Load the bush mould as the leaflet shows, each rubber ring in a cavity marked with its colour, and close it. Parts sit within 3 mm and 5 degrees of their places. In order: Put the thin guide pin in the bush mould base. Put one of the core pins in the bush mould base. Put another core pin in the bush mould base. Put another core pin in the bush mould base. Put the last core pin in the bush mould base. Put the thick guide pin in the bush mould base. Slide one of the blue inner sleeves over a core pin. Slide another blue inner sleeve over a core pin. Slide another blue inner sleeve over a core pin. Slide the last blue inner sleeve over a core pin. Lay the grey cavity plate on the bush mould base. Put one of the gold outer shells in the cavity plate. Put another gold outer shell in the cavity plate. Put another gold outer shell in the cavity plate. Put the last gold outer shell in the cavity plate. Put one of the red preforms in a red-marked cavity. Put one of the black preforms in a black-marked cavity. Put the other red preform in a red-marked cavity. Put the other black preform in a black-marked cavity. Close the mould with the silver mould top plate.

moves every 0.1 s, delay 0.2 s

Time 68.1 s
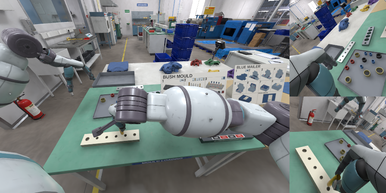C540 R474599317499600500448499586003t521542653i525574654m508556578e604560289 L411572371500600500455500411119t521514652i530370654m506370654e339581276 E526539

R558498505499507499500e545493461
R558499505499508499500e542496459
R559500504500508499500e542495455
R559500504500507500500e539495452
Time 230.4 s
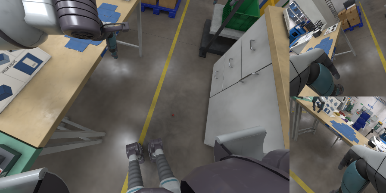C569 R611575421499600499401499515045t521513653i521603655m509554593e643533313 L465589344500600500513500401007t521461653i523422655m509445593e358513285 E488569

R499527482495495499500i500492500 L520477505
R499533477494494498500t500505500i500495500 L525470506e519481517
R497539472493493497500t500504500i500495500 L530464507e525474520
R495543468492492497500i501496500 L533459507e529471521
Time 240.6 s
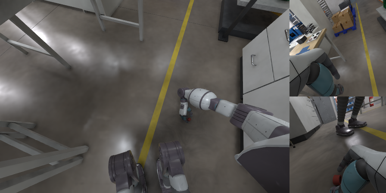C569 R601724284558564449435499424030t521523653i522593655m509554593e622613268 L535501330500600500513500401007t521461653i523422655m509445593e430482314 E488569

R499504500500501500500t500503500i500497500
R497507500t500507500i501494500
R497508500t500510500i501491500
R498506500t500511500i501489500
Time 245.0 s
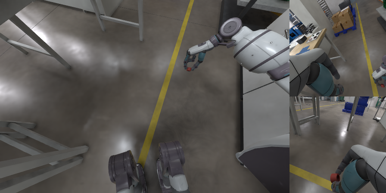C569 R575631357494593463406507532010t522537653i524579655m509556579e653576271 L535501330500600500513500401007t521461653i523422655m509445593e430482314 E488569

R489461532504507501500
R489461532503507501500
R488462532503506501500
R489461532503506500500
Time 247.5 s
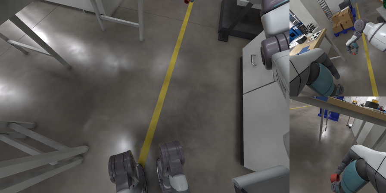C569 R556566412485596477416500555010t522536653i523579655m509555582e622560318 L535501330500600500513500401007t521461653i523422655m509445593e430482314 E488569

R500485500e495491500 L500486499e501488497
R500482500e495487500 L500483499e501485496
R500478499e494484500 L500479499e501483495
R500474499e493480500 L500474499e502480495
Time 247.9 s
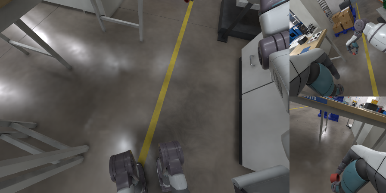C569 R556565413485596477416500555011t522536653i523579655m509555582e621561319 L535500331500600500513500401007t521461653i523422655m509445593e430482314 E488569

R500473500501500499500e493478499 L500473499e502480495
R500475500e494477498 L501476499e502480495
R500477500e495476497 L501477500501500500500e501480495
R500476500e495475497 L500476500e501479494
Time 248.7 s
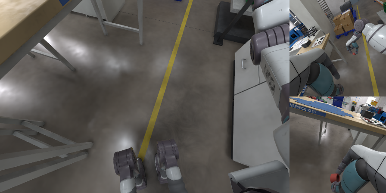C569 R555563419486596478416500555011t522536653i523579655m509555582e615561324 L534499336500600501513501401007t521461653i523422655m509445593e430484315 E488569

R499477500e495475497 L500478500e501481495
R500478500e496476496 L500479500e501481495
R500479500e496476496 L500480500e501482495
R500480500e496476496 L500480500e500482495
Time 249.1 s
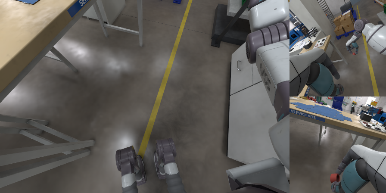C569 R554564422486596478416500555011t522536653i523579655m509555582e612562326 L534500339500600501513501401007t521461653i523422655m509445593e430486317 E488569

R500480500e495476496 L500479500e501482495
R500478500e495475497 L499478500e501481495
R500479501e496476497 L500479500e501481495
R500480501e496477497 L500480500e501483496
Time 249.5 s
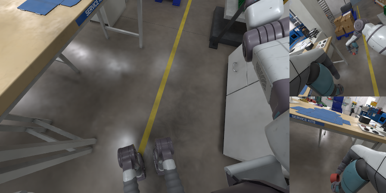C569 R554566425486596478416500555011t522536653i523579655m509555582e609561328 L533502342500600501513501401007t521461653i523422655m509445593e429488318 E488569

R500480500e496478497 L500481501e501483496
R500480500e496478497 L500481501e501483496
R500481500e496479497 L500481500e501483496
R500483500e496479497 L500482500e501484496
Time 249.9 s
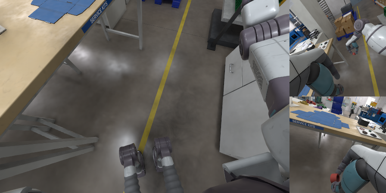C569 R553567428486596478416500555011t522536653i523579655m509555582e607562330 L532503346500600501513501401007t521461653i523422655m509445593e429491319 E488569

R500480500e496477497 L500479500e501482496
R500479500e496476497 L500479500e501482496
R500478501e496476498 L500479500e501482496
R500480500e496478498 L500481500e501484497
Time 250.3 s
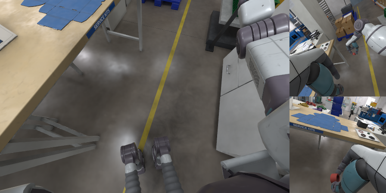C569 R552569431486596478416500555011t522536653i523579655m509555582e605562332 L532505349500600501513501401007t521461653i523422655m509445593e429494320 E488569

R500479500e496478498 L500480501e502483497
R500480501e496478498 L500479501e501481497
R500481500e496479499 L500480500e501482497
R499481500e496479499 L499480500e501483497
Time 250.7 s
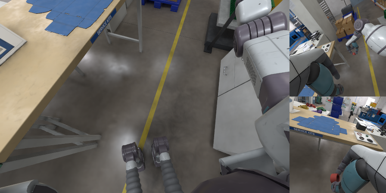C569 R552569433486597478416500555011t522536653i523579655m509555582e602561334 L531505351500600501513501401007t521461653i523422655m509445593e429495321 E488569

R500479500e496478499 L499479501e501482497
R500479501e496477499 L500479501e501481497
R500478500e496478499 L500479500e501481497
R500479500e496479499 L500480499e501481497
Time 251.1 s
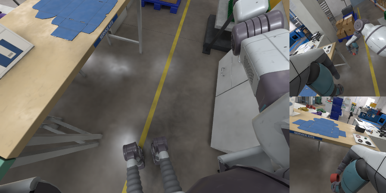C569 R551570436486596478416500555011t522536653i523579655m509555582e600561336 L531505353500600501513501401007t521461653i523422655m509445593e429497322 E488569

R500480500e497479499 L500480500e501481497
R500481500e497479499 L500480500e501482498
R500480500e496479499 L500479501e502482498
R500480500e495479499 L500479501e501481498
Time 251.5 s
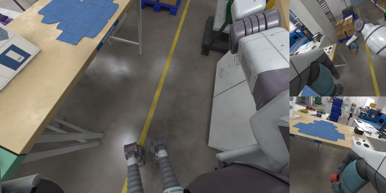C569 R551570438486597478416500555011t522536653i523579655m509555582e598561337 L530506355500600501513501401007t521461653i523422655m509445593e429498323 E488569

R500481500e496478499 L500480500e501481497
R500483500e496479498 L500483500e500482497
R500486500e496482498 L500487500e500485498
R499491500499500500500e495488498 L500490501499500500500e500489499
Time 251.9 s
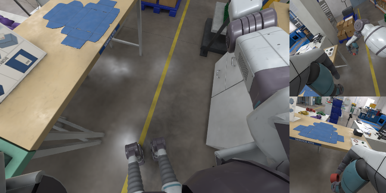C569 R551571440486597478416500555011t522536653i523579655m509555582e596561339 L530506358500600501513501401007t521461653i523422655m509445593e429499324 E488569

R499496500e496494500 L500495501
Re497499500
R501499501 L500499501
L500499500
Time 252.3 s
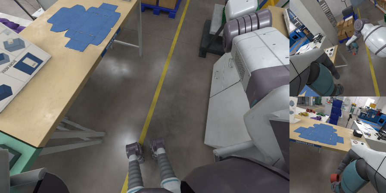C569 R550573442486596477416500555011t522536653i523579655m509555582e594563340 L530509360500600500513500401007t521461653i523422655m509445593e428501325 E488569

hold
hold
hold
hold
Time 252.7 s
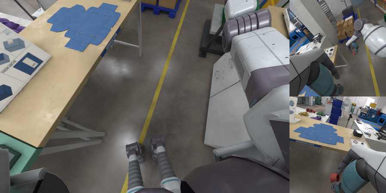C569 R550573442486596477416501555011t522536653i523579655m509555582e594563340 L529509360500600500513500401007t521461653i523422655m509445593e428501325 E488569

B499501501
B498504501
Rt500505499i501495498 B496506502
B494509503
B493511505
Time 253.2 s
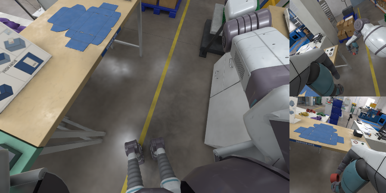C569 R550573442486596477416501555011t522536653i523579655m509555582e594562340 L529509360500600500513500401007t521461653i523422655m509445593e428501325 E488569

B492513505
Rm500500499 B490515506
B489517507
B488519508
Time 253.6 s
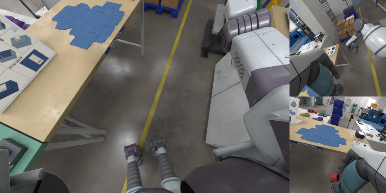C569 R550573442486596477416501555011t522536653i524579654m509555582e595562341 L529509360500600500513500401007t521461653i523422655m509445593e429501326 E488569

B486521508
B485523509
B483525510
B482527511
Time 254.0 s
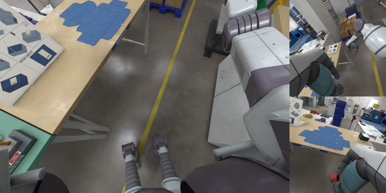C569 R550573442486596477416501555011t522536653i524579654m509555582e595562341 L529509360500600500513500401007t521461653i523422655m509445593e430501326 E488569

B481529512
B481530512
B480532513
B478533513
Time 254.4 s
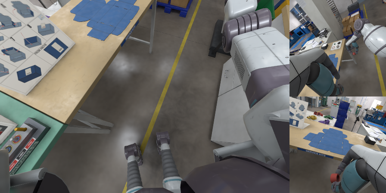C569 R550573442486596477416501555011t522536653i524579654m509555582e596562341 L529509360500600500513500401007t521461653i523422655m509445593e430501327 E488569

B477535514
B476536515
B475537515
B474538515
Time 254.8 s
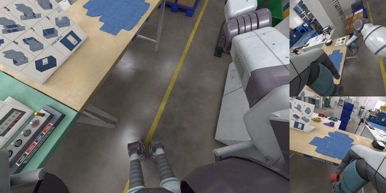C569 R550573442486596477416501555011t522536653i524579654m509555582e596562341 L529509360500600500513500401007t521461653i523422655m509445593e430501327 E488569

B474539516
B474540517
B473541517
B472542516
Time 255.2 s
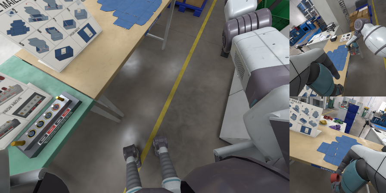C569 R550573442486596477416501555011t522536653i524579654m509555582e596562341 L529509360500600500513500401007t521461653i523422655m509445593e431501327 E488569

B472543517
B472543517
B472543518
B471543517
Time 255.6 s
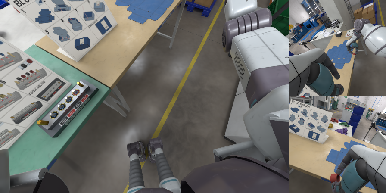C569 R550573442486596477416501555011t522536653i524579654m509555582e594562340 L529509360500600500513500401007t521461653i523422655m509445593e428501325 E488569

B471543518
B471543517
B471543518
B471543517
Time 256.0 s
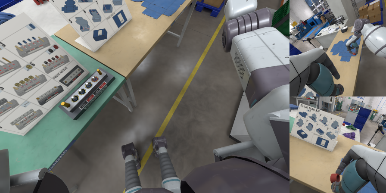C569 R550573442486596477416501555011t522536653i524579654m509555582e594562340 L529509360500600500513500401007t521461653i523422655m509445593e428501325 E488569

B472543517
B473543517
B473542517
B473541517
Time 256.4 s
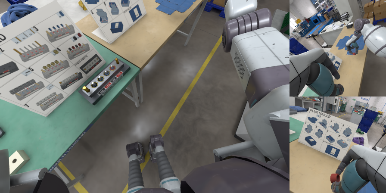C569 R550573442486596477416501555011t522536653i524579654m509555582e594562340 L529508360500600500513500401007t521461653i523422655m509445593e428501325 E488569

B473540516
B474539516
B474538515
B475537515
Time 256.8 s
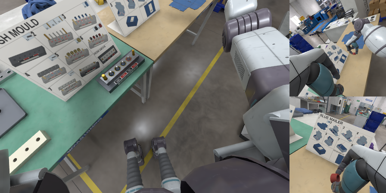C569 R550573442486596477416501555011t522536653i524579654m509555582e596562342 L529508360500600500513500401007t521461653i523422655m509445593e431501327 E488569

B476536515
Rt501506499 B478535514
B478534513
B479532513
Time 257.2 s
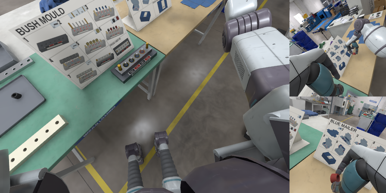C569 R550573442486596477416501555011t522536653i524579654m509555582e596562341 L529508360500600500513500401007t521461653i523422655m509445593e431501327 E488569

B480530513
B482528512
B483527510
B484525510
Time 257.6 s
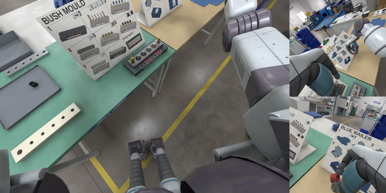C569 R550573442486596477416501555010t522536653i524579654m509555582e594562340 L529508360500600500513500401007t521461653i523422655m509445593e429501325 E488569

B485523509
B486521509
B487519507
B489517507
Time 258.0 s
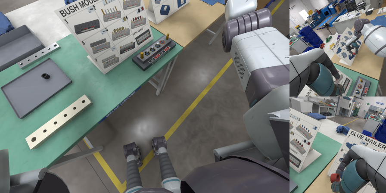C569 R550573442486596477416501555010t522536653i524579654m509555582e595562341 L529508360500600500513500401007t521461653i523422655m509445593e430501326 E488569

B490515506
B492513505
B493511504
B495508503
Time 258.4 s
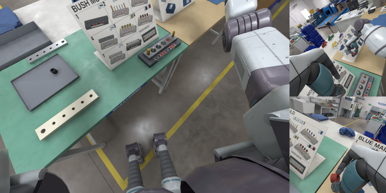C569 R550573442486596477416501555010t522536653i524579654m509555582e595562341 L529508360500600500513500401007t521461653i523422655m509445593e429501326 E488569

B496506503
B498504502
hold
hold
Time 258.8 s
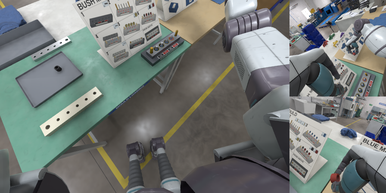C569 R550573442486596477416501555010t522536653i524579654m509555582e594562341 L529508360500600500513500401007t521461653i523422655m509445593e429501325 E488569

hold
hold
hold
hold
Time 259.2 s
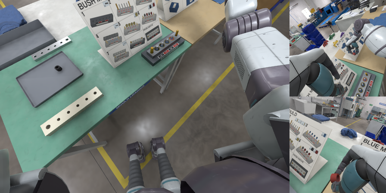C569 R550573442486596477416501555010t522536653i524579654m509555582e594562340 L529509360500600500513500401007t521461653i523422655m509445593e428501325 E488569

hold
hold
L500500500
hold
hold
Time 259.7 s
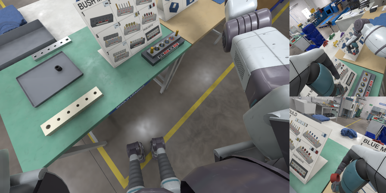C569 R550573442486596477416501555010t522536653i524579654m509555582e594562340 L529508360500600500513500401007t521461653i523422655m509445593e428501325 E488569

L500500500 E505491
E520467
E539435
E555407
E561397
E553410
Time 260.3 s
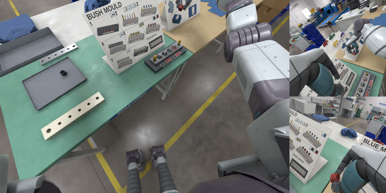C563 R562574436484596478420501560010t522536653i524579654m509555582e600564333 L537510356500600500507500400007t521461653i523422655m509445593e434502327 E491563

Rt502506499 E535441
hold
hold
hold
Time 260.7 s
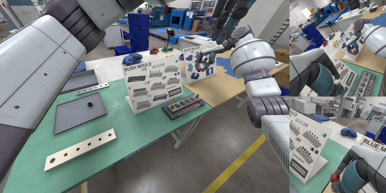C543 R602580413480596482434501575010t522536653i524579654m509555582e617570304 L560516340500600500486500401007t521461653i523422655m509445593e454508333 E503543

hold
hold
hold
R498498497501500499500 L492502501500499500500t500501500i500499500e488492499
R495497494502499498500 L483506503500498500500t500505500i499495500e476486498
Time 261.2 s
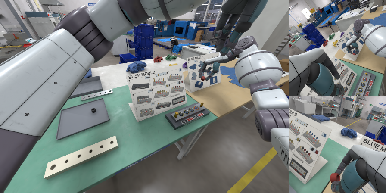C539 R609582408480596483437501577010t523536653i524579654m509555582e620571299 L565517336500600500482500402007t521461653i523422655m509445593e458510334 E505539

R491498489503498496500 L472511506500497500500t500508500i499492500e460482497
R487501485504497495500 L465517506500497500500t500511500i499490500e451481495
R485503482506497494500i500495499 L458521508500496500500t500511500i499489500e443475490
R484505480506497493500t501507498i501494499m500500499 L454526509500495500500e439472485
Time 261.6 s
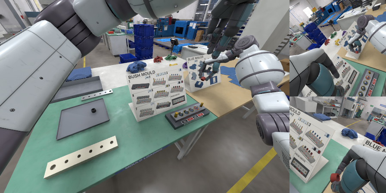C539 R607581406484598485436501576010t523536653i524579654m509555582e622574296 L557521338499600500485500401016t521467653i523417655m509445593e449506334 E505539

R484505479507497493500t501509498i501493499m500500498 L452527509500494499500e438470480
R483505479507497493500i501491498 L451527509499495499500e443480481
R483507478506497493500t500510497i501490497m500500498 L451528509499495500500e449499487
R483507479506496494500t501511497i502489497 L452529510499495500500e455514492
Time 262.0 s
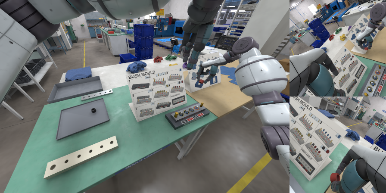C539 R601583398494600495432500574010t523537653i523579655m509555580e626583289 L539531342500600501492501400029t521476653i522407655m509445593e426495328 E505539

R484509480506496494500 L452531510500495501500e458520493
R484508480507497494500 L453529511500495500500e457521491
R483508478507497494500 L453530509500495500500e457522489
R484508478507497493500 L452529509500494500500e459522487
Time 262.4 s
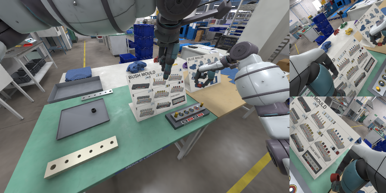C539 R595586390504600504429500570009t523538653i524578655m509555579e630590280 L519543346500600501499500400029t521476653i522407655m509445593e406498324 E505539

R484508478507496493500 L452529509500494501500e459521485
R483510479507496494500 L452530509500495501500e460523483
R484509479507497494500 L453530510500495501500e460522481
R484510479507497494500 L453531509500495500500e461521478
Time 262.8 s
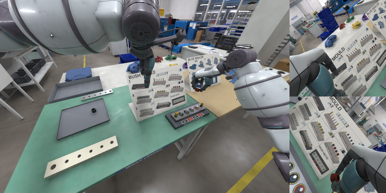C539 R588589381513598515426500567008t523538653i524578655m509555579e633596272 L500555350500600500507500400029t521476653i522407655m509445593e388507319 E505539

R484509479507497494500 L453530509500495500500
R484510479508496494500 L452530509500495500500
R483511479508496494500 L452530509500495501500
R483511479507496494500 L453530509500495501500
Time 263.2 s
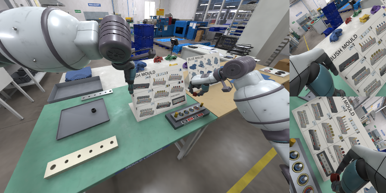C539 R582593373521594526423499564008t523538653i524578655m509555579e636601263 L481567354500600500513500401029t521476653i522407655m509445593e372516311 E505539

R484511479507497495500t501509498i501491498 L454531509500495500500
R485511478508497495500t501510497i501490497 L453531509500494500500
R484513478508497494500t501509498i501491498 L453531509500494500500
R484513479508497494500t501510497i501490497 L453530509501495501500
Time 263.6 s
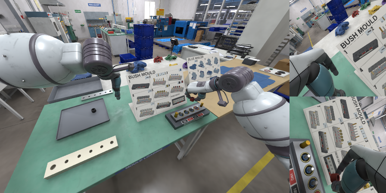C539 R575597365527589537420499560008t523538653i524578655m509555579e638605254 L462580358500600500520500402029t521476653i522407655m509445593e358526300 E505539

R486513481507497495500 L453531509501495500500e477513468
R488512484506497496500 L453532509500495500500
R491511488504498497500i501491498 L453531509500495500500
R494510492503499498500t501506499i501495499 L454533509500495501500
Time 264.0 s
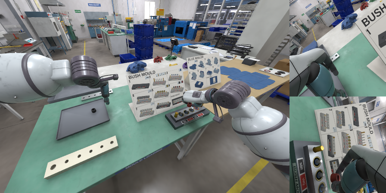C539 R570602358532582548417499556008t523538653i523578654m509555579e640609245 L443592362500600500528500404029t521476653i522407655m509445593e347533287 E505539

R497505496t500504499i500497499m500500501 L454532510501495501500
R499502499 L455531509501495500500
Rm500500502 L458529508501495500500
L465526506500496500500e491504482
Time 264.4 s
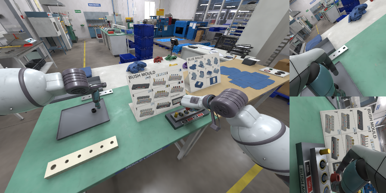C539 R567605355533579552417499555009t522537653i523579655m509555579e640611240 L425605366499600500534500406029t521476653i522407655m509445593e340539276 E505539

L474521505e495500489
L483516503500498500500e497501493
L492508502
hold
